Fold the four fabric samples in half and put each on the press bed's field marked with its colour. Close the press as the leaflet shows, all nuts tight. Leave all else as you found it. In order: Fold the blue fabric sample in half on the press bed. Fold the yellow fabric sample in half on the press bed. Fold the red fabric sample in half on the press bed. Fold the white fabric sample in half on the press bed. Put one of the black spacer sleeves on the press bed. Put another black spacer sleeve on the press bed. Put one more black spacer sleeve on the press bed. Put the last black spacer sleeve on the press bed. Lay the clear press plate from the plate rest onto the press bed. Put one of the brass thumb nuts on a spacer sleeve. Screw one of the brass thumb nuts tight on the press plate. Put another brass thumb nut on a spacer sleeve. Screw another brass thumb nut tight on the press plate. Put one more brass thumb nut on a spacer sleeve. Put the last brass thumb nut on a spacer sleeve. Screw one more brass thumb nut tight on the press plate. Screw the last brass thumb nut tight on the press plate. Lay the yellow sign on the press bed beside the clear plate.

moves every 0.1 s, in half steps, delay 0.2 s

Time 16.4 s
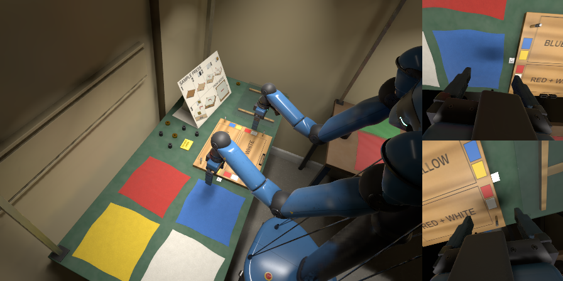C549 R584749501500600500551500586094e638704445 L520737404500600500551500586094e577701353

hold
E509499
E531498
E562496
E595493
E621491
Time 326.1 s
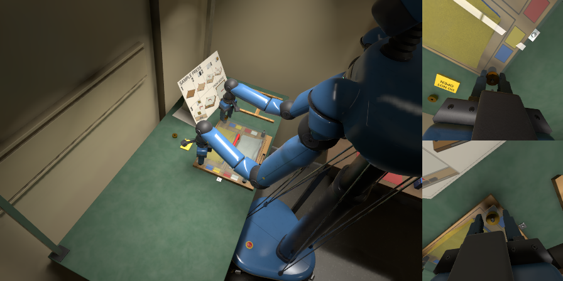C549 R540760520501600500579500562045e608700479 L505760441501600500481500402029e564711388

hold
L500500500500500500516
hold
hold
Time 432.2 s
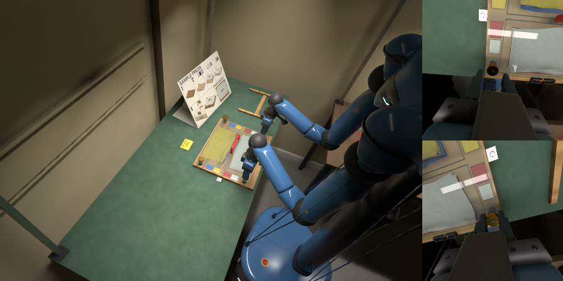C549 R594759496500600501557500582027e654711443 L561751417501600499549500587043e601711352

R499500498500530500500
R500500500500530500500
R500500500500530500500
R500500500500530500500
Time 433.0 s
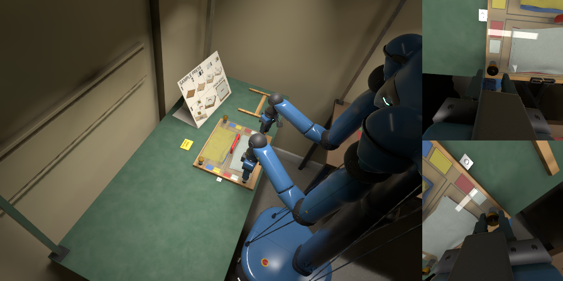C549 R595759496500600501586499551027e654711444 L561751417501600499549500587043e601711352

R502498499500530500500
R500498500500530500500
R500498500500530500500
R500498500500522500500
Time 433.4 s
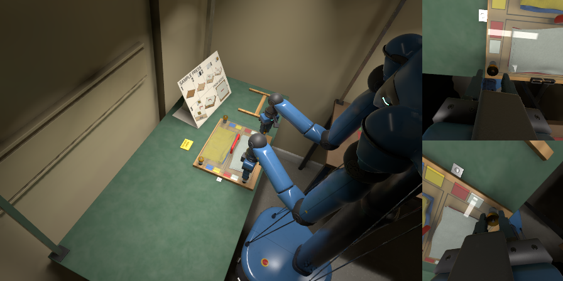C549 R595759496500600500595500530027e654711444 L560751417501600499549500587043e601711352

R500498500500510500500
hold
hold
R500498500500518500500
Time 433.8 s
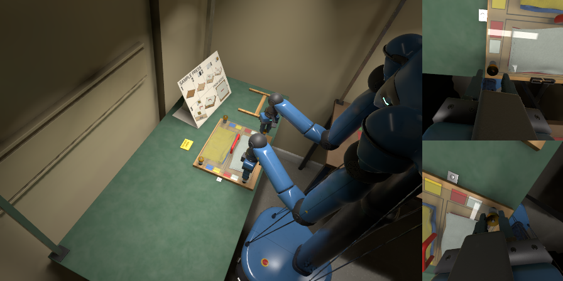C549 R595759496500600500598500520027e654711444 L560751417501600499549500587043e601711352

R502498499500548500500
R502498499501566502500
R502498499501572502500
R502498499500574500500
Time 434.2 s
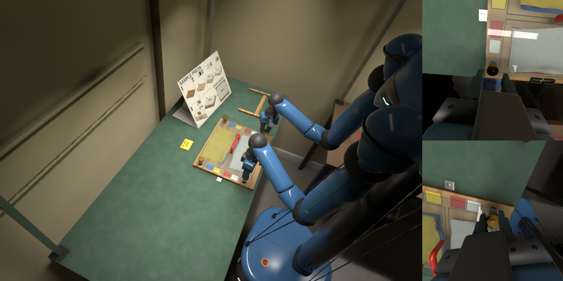C549 R595759496500600501599500489027e654711443 L560751417501600499549500587043e601711352

R502498499500574500500
R502498499501574502500
R502498499501574502500
R502498499500574500500
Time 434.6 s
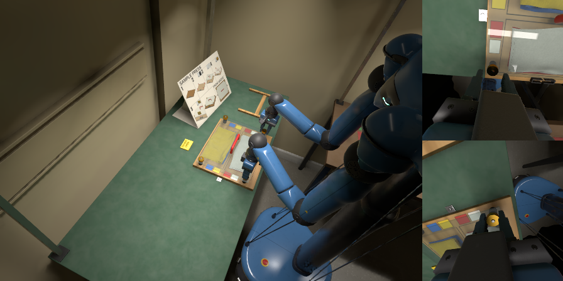C549 R595759496500600501578500437027e654711443 L560751417501600499549500587043e601711352

R501498497500574500500
R501498497501572502500
R501498497501572502500
R500498500501574502500
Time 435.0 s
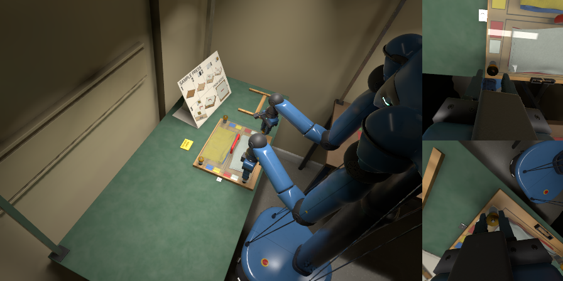C549 R595759496500600500525500403027e654711443 L560751417501600499549500587043e601711352

R500498500500570500500
R500498500500542500500
R500498500501514502500
hold
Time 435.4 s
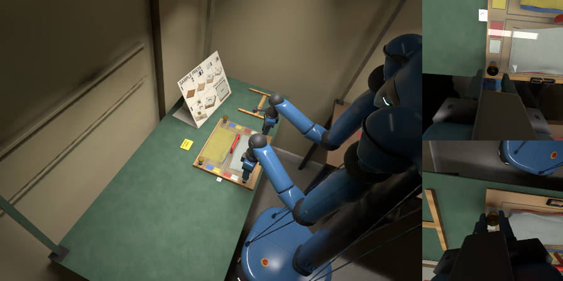C549 R595759496500600500486500401027e654711443 L560751417501600499549500587043e601711352

R500498500500500500500
R500500500500500500515
hold
hold
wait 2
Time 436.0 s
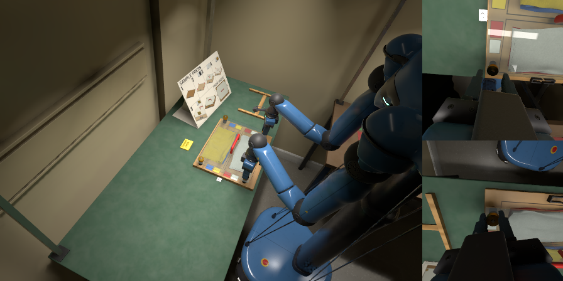C549 R595759496500600500485500401028e655711443 L561751417501600499549500587043e601711352

hold
hold
hold
R500498500500476500500
R499498498500432500500
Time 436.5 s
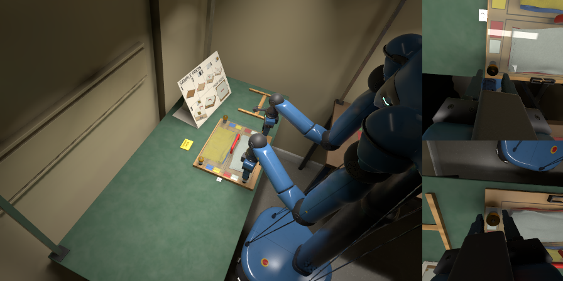C549 R595759496500600501485500401042e655711443 L561751417501600499549500587043e601711352

R499500498500404500500
R499500498500396500500
R500500500500394500500
R498500501500394500500
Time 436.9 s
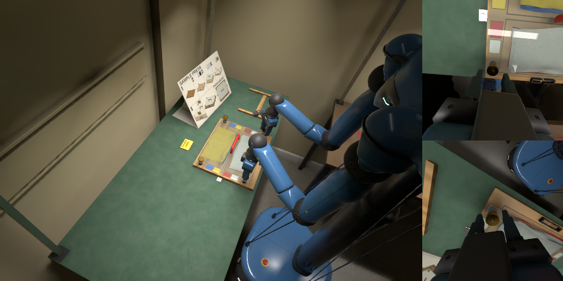C549 R595759496500600500547501412042e655711443 L560751417501600499549500587043e601711352

R498500501502394499500
R499498498502394499500
R499498498499394498500
R500500500499394498500
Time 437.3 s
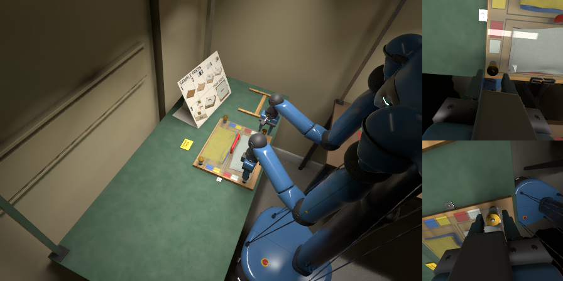C549 R595759496500600501597501474042e655711443 L560751417501600499549500587043e601711352

R501500502500394500500
R501500502500394500500
R500500500500394500500
R500500500500394500500
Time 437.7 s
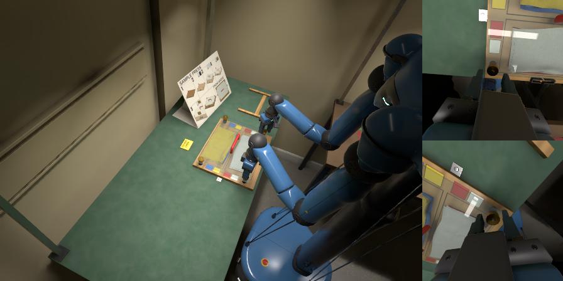C549 R595759496500600500579500561042e654711443 L561751417501600499549500587043e601711352

R500498500502394499500
R500498500502404499500
R500500500500444500500
R500500500500482500500
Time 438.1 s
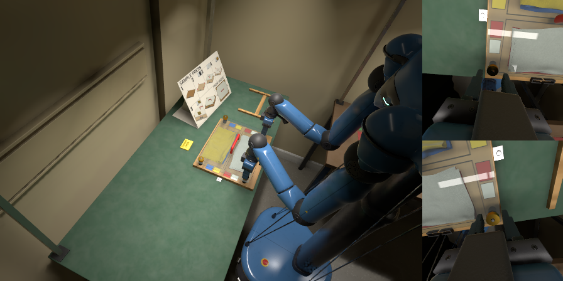C549 R595759496500600501523499597042e654711443 L561751417501600499549500587043e601711352

hold
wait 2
R502500499500500500493
hold
hold
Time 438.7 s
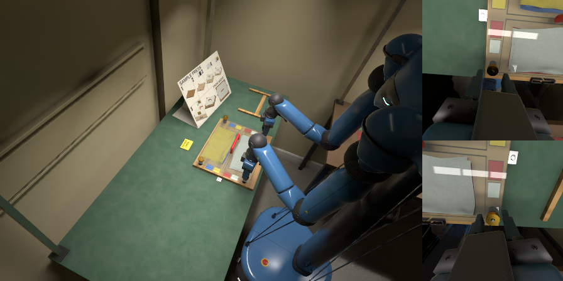C549 R595759496500600501515499599042e654711443 L561751417501600499549500587043e601711352

hold
hold
R500500500500500500493
hold
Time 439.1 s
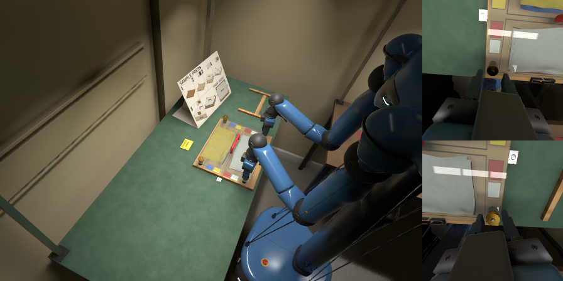C549 R595759496500600501515499599035e654711443 L561751417501600499549500587043e601711352

R500498500500500500493
hold
R500498500500500500493
hold
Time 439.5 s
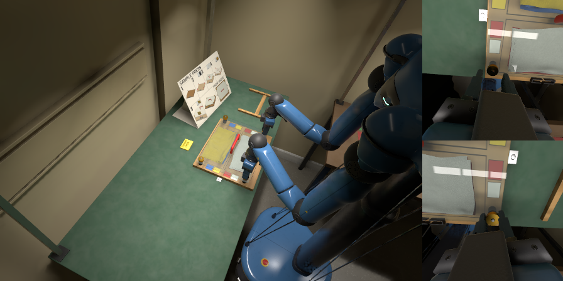C549 R595759496500600501515500599027e654711443 L560751417501600499549500587043e601711352

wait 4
R500498500500508500500
R500498500500538500500
R499498498500564500500
R499498498500576500500
R499498498500578500500
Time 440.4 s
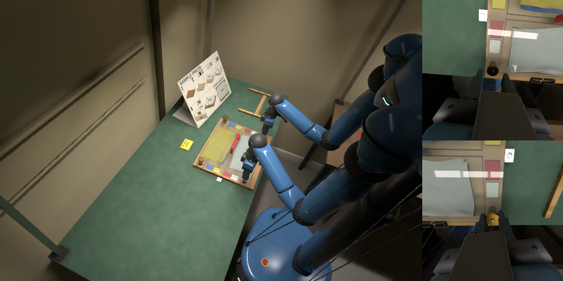C549 R595759496500600501534499594027e654711443 L560751417501600499549500587043e601711352

R500498500500578500500
R500498500498578501500
R500498500500578500500
R500498500500576500500
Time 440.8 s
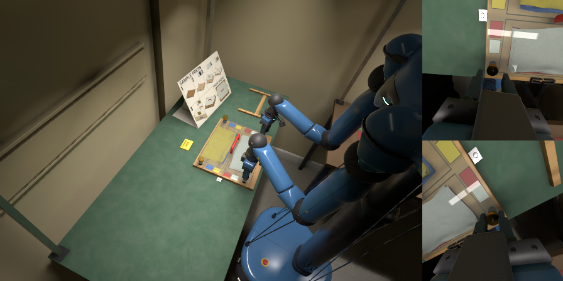C549 R595759496500600500581500558027e654711443 L561751417501600499549500587043e601711352

R500498500501576502500
R500498500501578502500
R500498500501578502500
R500498500500578500500
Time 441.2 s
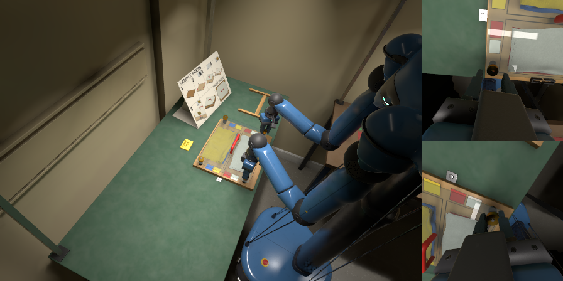C549 R595759496500600500600500495027e654711443 L560751417501600499549500587043e601711352

R500498500501578502500
R500498500501578502500
R500498500500578500500
R500498500500578500500
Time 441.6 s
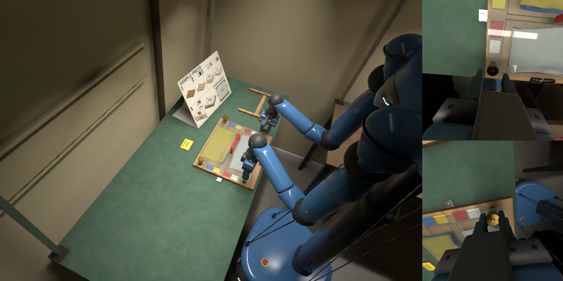C549 R595759496500600501580500440027e654711443 L560751417501600499549500587043e601711352

R500498500501576502500
R500498500501576502500
R500498500500578500500
R500498500500578500500
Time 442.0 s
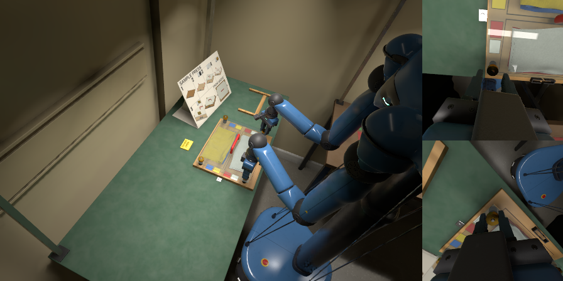C549 R595759496500600501533500405027e654711443 L560751417501600499549500587043e601711352

R500498500501570502500
R500498500501542502500
hold
hold
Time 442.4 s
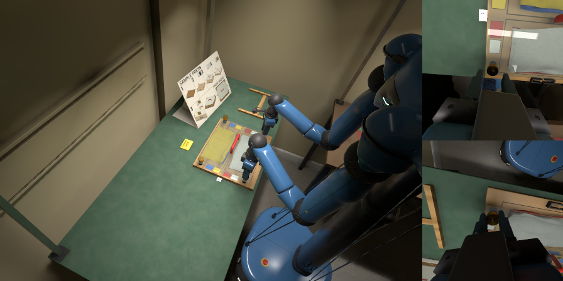C549 R595759496500600501485501401027e654711443 L560751417501600499549500587043e601711352

R500500500500500500515
hold
hold
hold
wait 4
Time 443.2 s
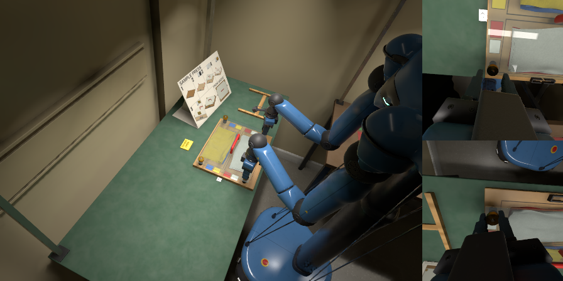C549 R595759496500600501485501401027e654711443 L561751417501600499549500587043e601711352

hold
hold
hold
R502498499500490500500
R502498499500450500500
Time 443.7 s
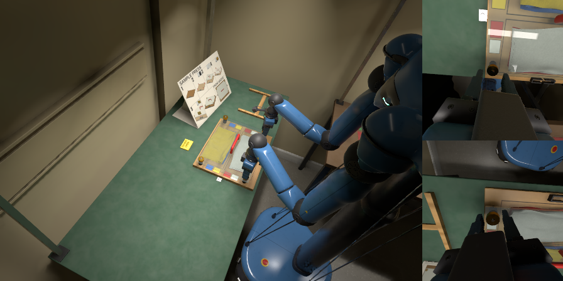C549 R595759496500600501485501401042e654711443 L560751417501600499549500587043e601711352

R500500500500412500500
R500500500500398500500
R500500500500394500500
R500500500500394500500
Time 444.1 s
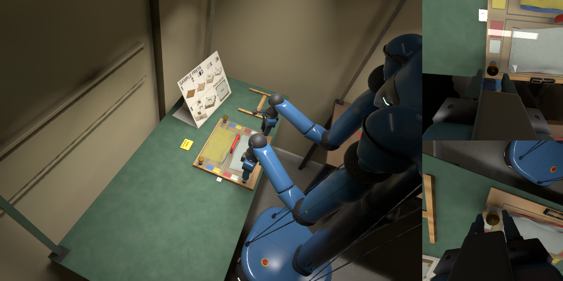C549 R595759496500600501530501405042e654711443 L561751417501600499549500587043e601711352

R500500500502394499500
R500498500502394499500
R500498500499394498500
R500500500499394498500
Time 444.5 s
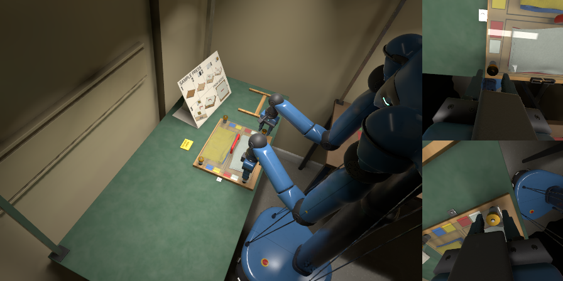C549 R595759496500600501590501457042e655711443 L560751417501600499549500587043e601711352

R500500500500394500500
R502500499500394500500
R502500499500394500500
R500498500500394500500
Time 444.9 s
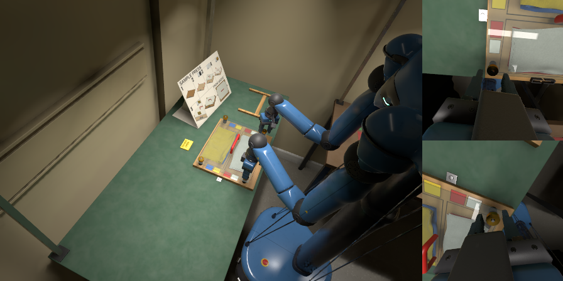C549 R595759496500600500593500536042e654711443 L560751417501600499549500587043e601711352

R500498500502394499500
R500500500502394499500
R499500498500426500500
R499500498500470500500
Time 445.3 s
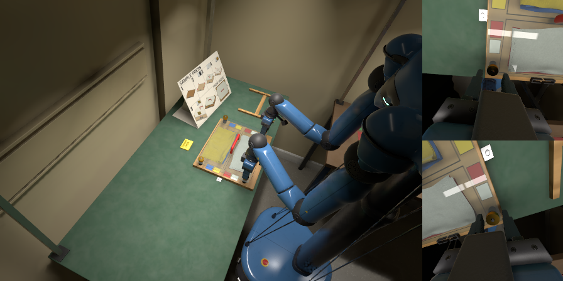C549 R595759496500600501528500596042e654711443 L561751417501600499549500587043e601711352

R500500500
hold
hold
R500498500500500500493
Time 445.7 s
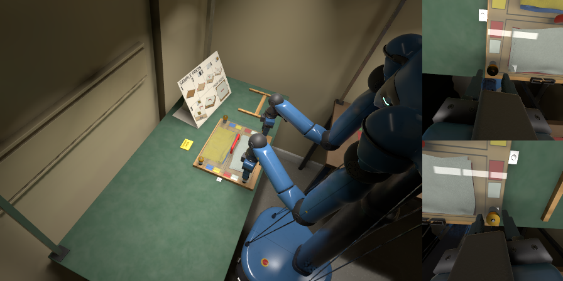C549 R595759496500600501515500599042e654711443 L560751417501600499549500587043e601711352

hold
hold
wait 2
R500500500500500500493
hold
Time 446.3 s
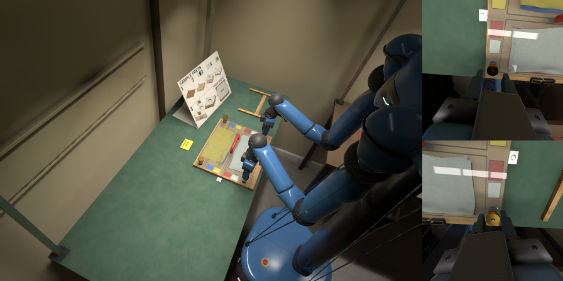C549 R595759496500600501515500599030e654711443 L561751417501600499549500587043e601711352

R500500500500500500493
hold
R500500500500500500493
hold
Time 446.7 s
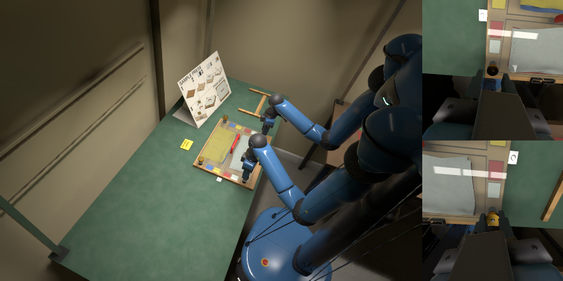C549 R595759496500600500515500599027e654711443 L561751417501600499549500587043e601711352

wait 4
R500500500500510500500
R500500500500540500500
R500500500500568500500
R500500500500576500500
R500500500500576500500
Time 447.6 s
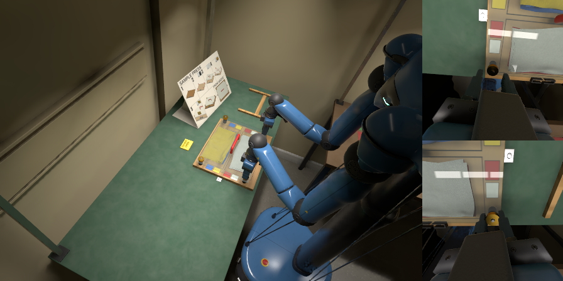C549 R595759496500600501535500594027e654711443 L561751417501600499549500587043e601711352

R500500500498578501500
R500500500498578501500
R500500500500578500500
R500500500500578500500
